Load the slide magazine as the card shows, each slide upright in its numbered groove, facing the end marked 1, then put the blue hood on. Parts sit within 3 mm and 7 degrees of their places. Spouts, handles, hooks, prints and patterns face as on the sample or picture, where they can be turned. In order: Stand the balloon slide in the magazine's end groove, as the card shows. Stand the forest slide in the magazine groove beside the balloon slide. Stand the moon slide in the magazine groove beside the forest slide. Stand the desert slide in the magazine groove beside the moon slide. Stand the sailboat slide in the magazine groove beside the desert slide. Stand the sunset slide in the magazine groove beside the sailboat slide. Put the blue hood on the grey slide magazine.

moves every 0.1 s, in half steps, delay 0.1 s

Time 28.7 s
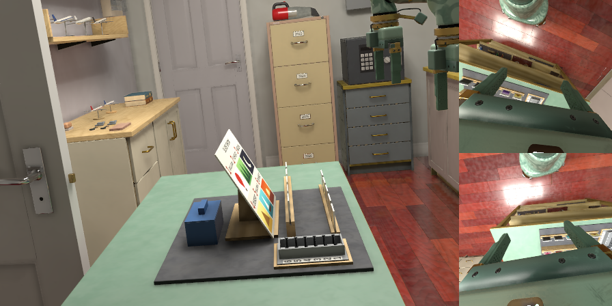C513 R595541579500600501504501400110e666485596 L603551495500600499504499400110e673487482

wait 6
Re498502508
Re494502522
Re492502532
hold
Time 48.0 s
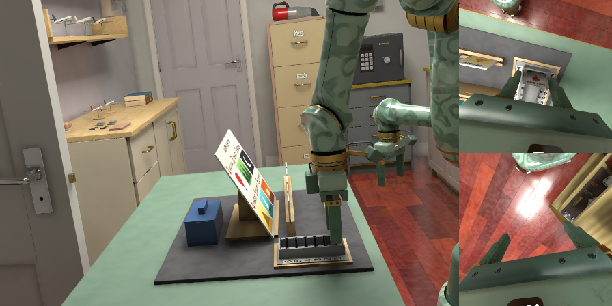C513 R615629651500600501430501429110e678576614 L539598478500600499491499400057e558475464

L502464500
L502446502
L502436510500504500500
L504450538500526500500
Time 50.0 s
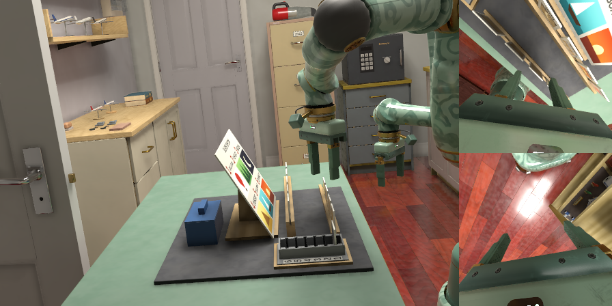C513 R615629651500600501430501429110e678576614 L546587539499600500460500592057e546506472

L511514574500566500500
L507518554500538502500
L504518528500514502500
L502510508
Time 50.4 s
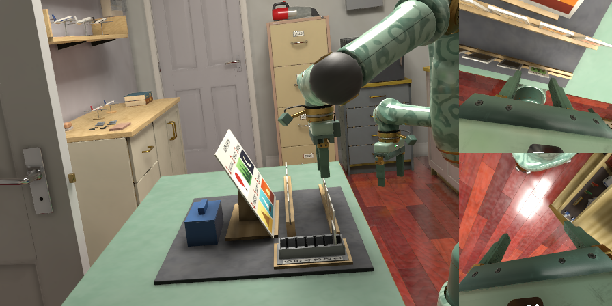C513 R615629651500600501430501429110e678576614 L547590553499600500508501600057e545527482

hold
L500500500
hold
L502502500
L502506498
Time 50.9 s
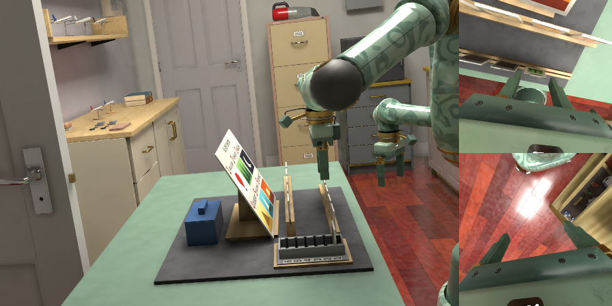C513 R615629651500600501430501429110e678576614 L547591555498600500509500600057e545529483

L500514498
L500524500
L500530500
L500528498
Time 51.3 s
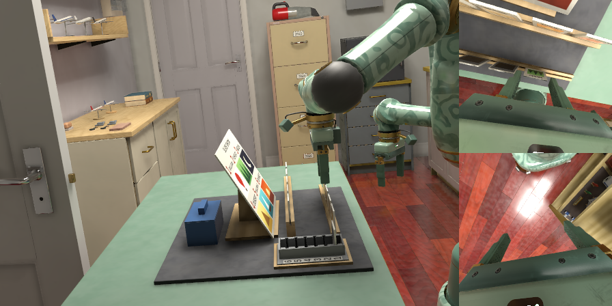C513 R615629651500600501430501429110e678576614 L547594555498600500509500600057e546530483

L500520500
L502510500
hold
hold
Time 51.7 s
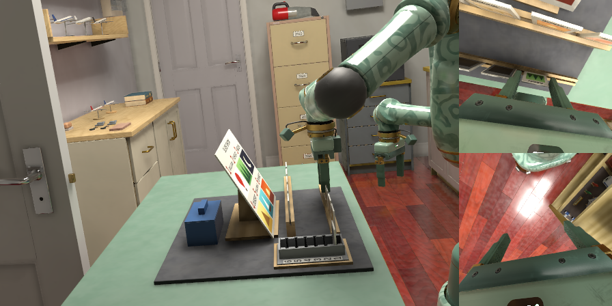C513 R615629651500600501430501429110e678576614 L547599555499600500508500600057e547533483

hold
hold
L500500500500500500497
hold
L500500500500500500497
